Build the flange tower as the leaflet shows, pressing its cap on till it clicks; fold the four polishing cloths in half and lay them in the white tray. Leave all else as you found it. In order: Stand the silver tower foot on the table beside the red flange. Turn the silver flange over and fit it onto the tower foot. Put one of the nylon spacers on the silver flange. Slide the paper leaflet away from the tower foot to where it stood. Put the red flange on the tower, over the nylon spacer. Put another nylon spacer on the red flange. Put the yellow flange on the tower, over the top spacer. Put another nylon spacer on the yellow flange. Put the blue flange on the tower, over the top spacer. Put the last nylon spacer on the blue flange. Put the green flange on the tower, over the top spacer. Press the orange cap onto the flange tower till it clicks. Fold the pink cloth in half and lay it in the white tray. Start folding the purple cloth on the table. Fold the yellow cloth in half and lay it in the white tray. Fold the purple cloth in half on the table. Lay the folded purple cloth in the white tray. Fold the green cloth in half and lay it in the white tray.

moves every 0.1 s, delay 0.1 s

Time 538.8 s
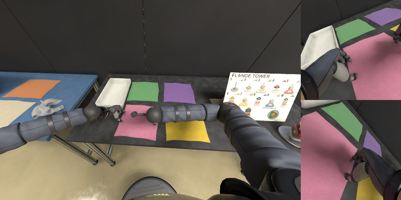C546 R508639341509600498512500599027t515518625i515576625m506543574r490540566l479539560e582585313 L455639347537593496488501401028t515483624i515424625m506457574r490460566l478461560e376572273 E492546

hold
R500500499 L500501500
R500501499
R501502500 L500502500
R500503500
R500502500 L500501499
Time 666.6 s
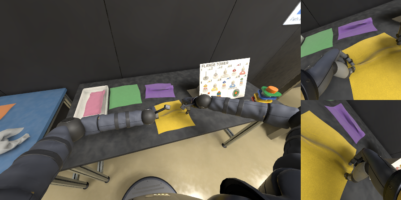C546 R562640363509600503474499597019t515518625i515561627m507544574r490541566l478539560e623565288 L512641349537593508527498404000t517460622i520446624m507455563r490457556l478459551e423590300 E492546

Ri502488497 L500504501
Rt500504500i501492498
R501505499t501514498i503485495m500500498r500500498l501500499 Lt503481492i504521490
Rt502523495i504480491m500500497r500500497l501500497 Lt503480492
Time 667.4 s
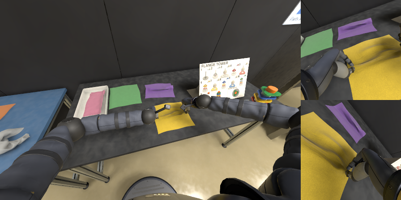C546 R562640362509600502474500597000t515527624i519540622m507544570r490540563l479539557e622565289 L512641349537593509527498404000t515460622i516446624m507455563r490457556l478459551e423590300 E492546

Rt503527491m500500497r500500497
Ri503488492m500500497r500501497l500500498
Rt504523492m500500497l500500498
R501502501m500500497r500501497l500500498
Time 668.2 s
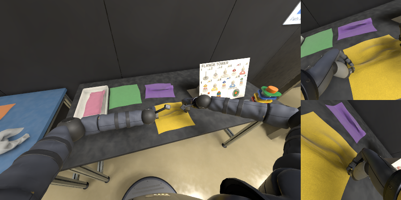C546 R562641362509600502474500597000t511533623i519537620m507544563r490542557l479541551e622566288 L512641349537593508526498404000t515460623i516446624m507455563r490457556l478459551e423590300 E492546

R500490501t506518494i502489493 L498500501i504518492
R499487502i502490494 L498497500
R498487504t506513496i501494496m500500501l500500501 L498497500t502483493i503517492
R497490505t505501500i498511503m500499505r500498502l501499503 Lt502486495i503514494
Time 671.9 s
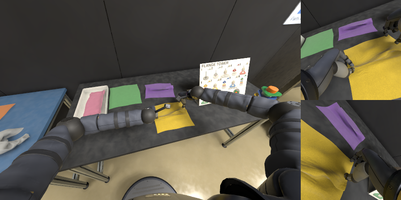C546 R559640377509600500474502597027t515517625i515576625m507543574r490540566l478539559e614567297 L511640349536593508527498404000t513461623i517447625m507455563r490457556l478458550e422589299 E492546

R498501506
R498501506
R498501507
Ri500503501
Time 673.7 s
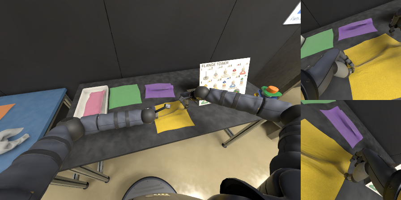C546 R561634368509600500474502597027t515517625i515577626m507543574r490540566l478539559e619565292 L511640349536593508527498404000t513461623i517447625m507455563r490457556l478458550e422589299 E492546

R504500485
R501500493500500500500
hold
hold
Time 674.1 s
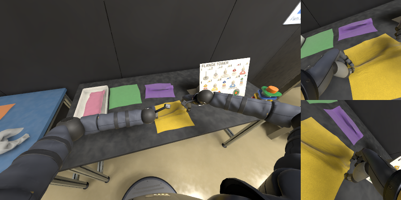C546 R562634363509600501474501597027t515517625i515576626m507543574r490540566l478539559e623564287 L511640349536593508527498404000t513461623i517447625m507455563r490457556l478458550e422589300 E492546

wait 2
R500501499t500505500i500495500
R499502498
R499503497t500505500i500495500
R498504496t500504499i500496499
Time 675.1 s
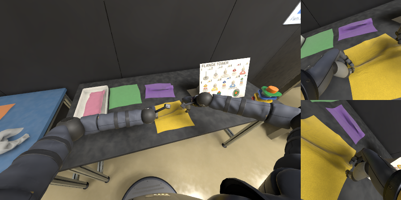C546 R561637361509600501474502597012t515527623i516566624m507543574r490540565l479539559e623565287 L511640349536593508527498404000t513461623i517447625m507455563r490457556l478458550e422589299 E492546

R500506500t500496501
R500504500e499498502
hold
hold
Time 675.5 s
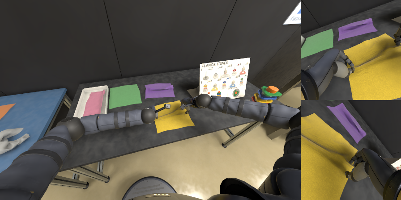C546 R561640361509600500474502597018t515524624i515570625m507543574r490540566l479539559e622566287 L511640349536593508527498404000t513461623i517447625m507455563r490457556l478458550e422589299 E492546

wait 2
R500501500
hold
R500501500
R500501500
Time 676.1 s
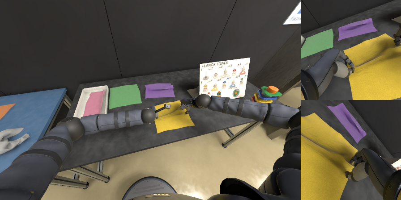C546 R561640361509600501474502597018t515523624i515570625m507543574r490540566l479539559e622566288 L511640349536593508527498404000t513461623i517447625m507455563r490457556l478458550e422589299 E492546

R500501500
R500501500
R500501500
hold
R500501500
hold
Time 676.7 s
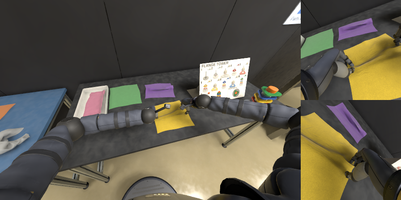C546 R561640361509600501474502597018t515523624i515570625m507543574r490540566l479539559e622566288 L511640349536593508527498404000t513461623i517447625m507455563r490457556l478458550e422589300 E492546

hold
Rt500505500i500496500
R500501501
R499502503t500505500
R499502503t500505500i500495500
R499502503i500496500
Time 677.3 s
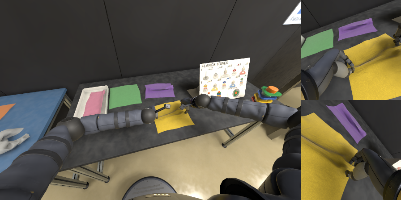C546 R561640362509600501474501597014t515526625i515567625m507543574r490540566l479539559e622566288 L511640349536593508527498404000t513461623i517447625m507455563r490457556l478458550e422589300 E492546

R499502503t500506500i501496500 Li501507497
R499502503t500506499i501495500
R499502504t500502499
R500502504i500495500
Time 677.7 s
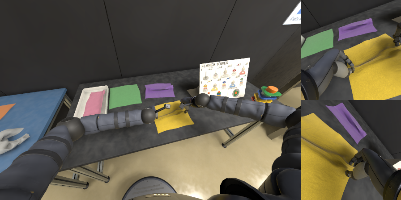C546 R561640363509600500474502597010t515528625i516562625m507543574r490540566l479539559e621566289 L511640349536593508527498404000t513460623i517446625m507455563r490457556l478458550e422589300 E492546

R499502503i500496500
Ri500496500
R500501501i500496500
Ri500496500
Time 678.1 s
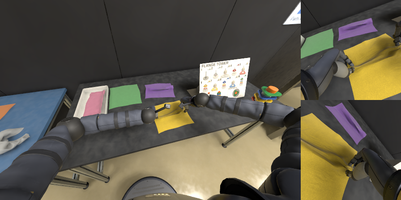C546 R560640364509600501474502597007t515528624i516557625m507543574r490540566l479539559e621566290 L511640349536593508527498404000t513460623i517446625m507455563r490457556l478458550e422589300 E492546

R500502500i501495500
Ri501495500
Ri501494499
Ri501493498
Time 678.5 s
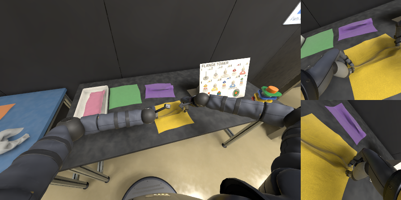C546 R560640364509600501474501597006t515528624i516554626m507543574r490540566l479539559e621566290 L511640349536593508527498404000t513460623i517446625m507455563r490457556l478458550e422589300 E492546

Rt501505499
Rt501512497i502488496m500500498r500500498l500500499
Rt502520494i503483492m500500497r500500497l500500497
Rt503521494i504481491m500500497l501500497
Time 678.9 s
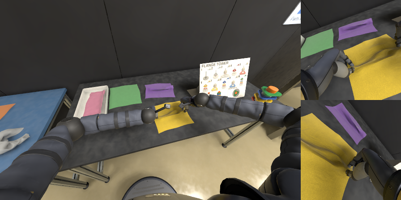C546 R560640364509600501474502597001t514530624i517550625m507543573r490540565l479539559e621566290 L511640349536593508527498404000t513460623i517446625m507455563r490457556l478458550e422589300 E492546

Rt503519494i503480491m500500497r500500497
Ri503482492m500500497r500500497l501501498
Rm500500497l500500498
Rt504520494i504481490m500500497r500500497l500500498
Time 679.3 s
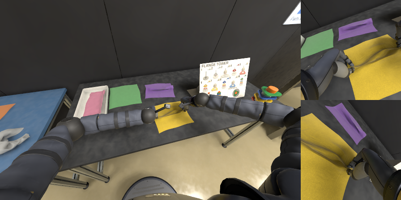C546 R560640364509600501474502597000t513533623i517547624m507543569r490540562l479540555e621566290 L511640349536593508527498404000t513460623i517446625m507455563r490457556l478458550e422589300 E492546

Rm500500497r500500497l500500498
Ri504480490m500500497l500501498
Rm500500497r500501498l500501498
Rr500501498l500501498
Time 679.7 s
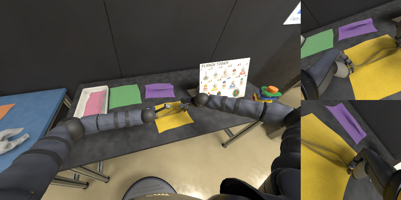C546 R560640364509600501474502597000t513535623i517549625m507543566r490540559l479540553e621566290 L511640349536593508527498404000t513460623i517446625m507455563r490457556l478458550e422589300 E492546

R500501500m500501498 L500499500
R500500500r499501499l500501499 L500498500
R500498500m500501499 L500497500
R500496500m500501499r499501499 L500496500
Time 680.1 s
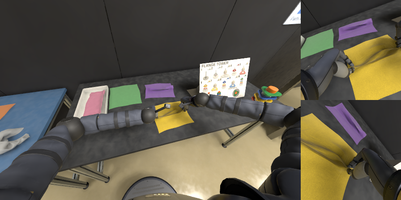C546 R560640364509600501474502597000t513535624i517548625m507544563r490541557l478541551e621566290 L511639349536593508527498404000t513460623i517446625m507455563r490457556l478458550e422589300 E492546

R500494500r500502499 L500495500
R500492500 L500494500
R500491500 L500493500
R499490500 L500492500
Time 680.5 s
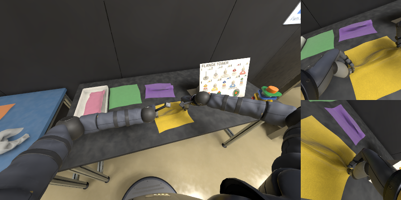C546 R560637364509600501474502597000t513535624i517548625m507545562r490543556l478542551e621566289 L512637349536593508527498404000t513460623i517446625m507455563r490457556l478458550e422588300 E492546

R499489500 L501490500
R500488499 L501489500
R500488499 L501488500
R499487500 L500487500e499491504
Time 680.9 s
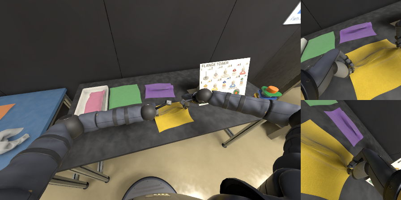C546 R560633364509600501474502597000t513535624i517548625m507545562r490543556l478542551e622564289 L512632349536593508527498404000t513460623i517446625m507455563r490457556l478458550e422587301 E492546

R499486500 L500486500
R500488500 L500489500
R500492500 L500492500
R500496500
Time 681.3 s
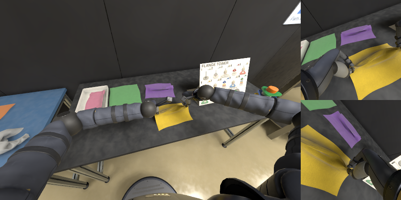C546 R560627364509600501474502597000t513535624i517548625m507545562r490543556l478542551e623562288 L512627349536593508527498404000t513460623i517447625m507455563r490457556l478458550e422584302 E492546

R500498500
L500500500
hold
hold
hold
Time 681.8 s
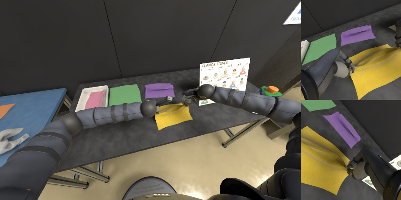C546 R560627364509600501474502597000t513535624i517548625m507545562r490543556l478542551e623562288 L512627349536593508527498404000t513460623i517447625m507455563r490457556l478458550e422583302 E492546

hold
hold
hold
hold
hold
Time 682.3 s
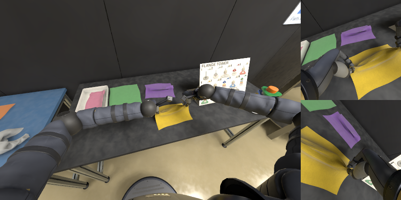C546 R560627364509600501474502597000t513535624i517548625m507545562r490543556l478542551e623562288 L512627349536593508527498404000t514460623i517447625m507455563r490457556l478458550e422583302 E492546

hold
hold
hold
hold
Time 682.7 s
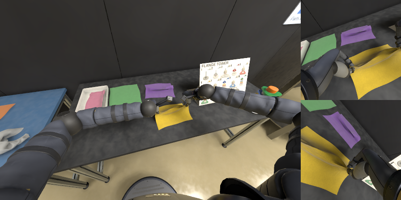C546 R560627364509600501474502597000t513535624i517548625m507545562r490543556l478542551e623562288 L512627349536593508527498404000t514461623i517447625m507455563r490457556l478458550e422583302 E492546

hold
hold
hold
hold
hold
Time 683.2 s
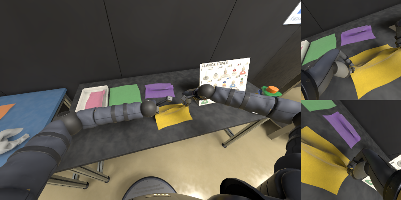C546 R560627364509600501474502597000t513535624i517548625m507545562r490543556l478542551e623562288 L512627349536593508527498404000t514461623i517447625m507455563r490457556l478458550e422583302 E492546

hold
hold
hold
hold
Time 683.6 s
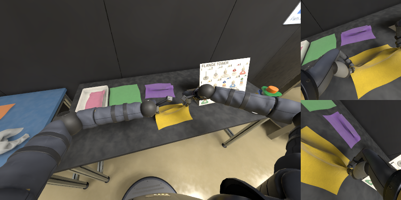C546 R560627364509600501474502597000t513535624i517548625m507545562r490543556l478542551e623562288 L512627349536593508527498404000t514461623i517447625m507455563r490457556l478458550e422583302 E492546

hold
R500496500 L500496500
R500492500t504518494i504480490 L500492500i501507498
R499487500t504517494i503481491 L500486500t502494498i501506498l501501501
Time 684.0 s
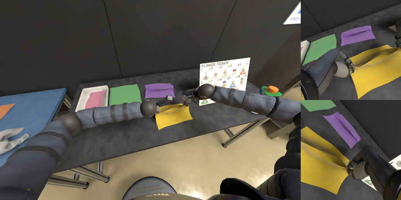C546 R560625364509600501474502597000t513535624i517548625m507545562r490543556l478542551e623562288 L512626349536593508527498404000t514461623i517447625m507455563r490457556l478458550e422583302 E492546

R499483499t504517495 L500482500
R500478499t504516495i503482492 L500479499t501495499m500500501
R500476500500499500500 L500477499e500486505
R499476503 L499476501500499500500r500500501
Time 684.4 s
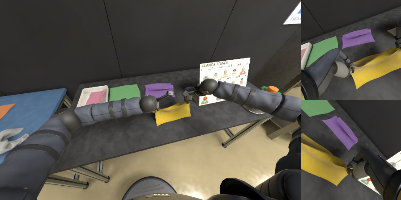C546 R560617364509600501474501597000t513535624i518548625m507545562r490543556l478542551e623560288 L512618349536593508527498404000t515461624i517446625m507455563r490457556l478459551e422580303 E492546

R497478506500498500500 L498477502500498500500
R494480511500495500500i503483492e496492507 L498480503500496500500
R492481516500493500500e494491510 L497482504500493501500
R491483519501492500500 L496483506500492501500l500500501
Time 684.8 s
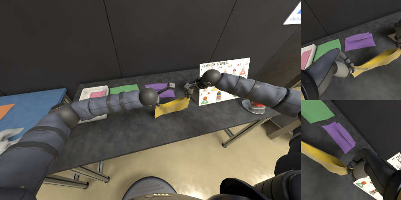C546 R558608367509600502469501595000t513535624i517548625m507545562r490543556l478542551e623557289 L511608350536593510531498405000t515461624i517446625m507455564r490457557l478459551e422575305 E492546

R490484519501492500500 L496484506501492500500
R490485518501492501500 L496486505501492500500m500501501
R491487516501493501500 L497487505501493500500
R494490512501495500500 L498491504500494501500
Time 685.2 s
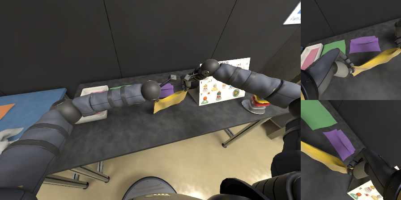C546 R554601376508600504458500591000t513535624i517548625m507545562r490543556l478542551e619555295 L510601352534593515542499409000t515461624i517446625m507455564r490457557l478459552e425572307 E492546

R496494508500496500500 L499494502500496501500
R498497504
hold
L499499500
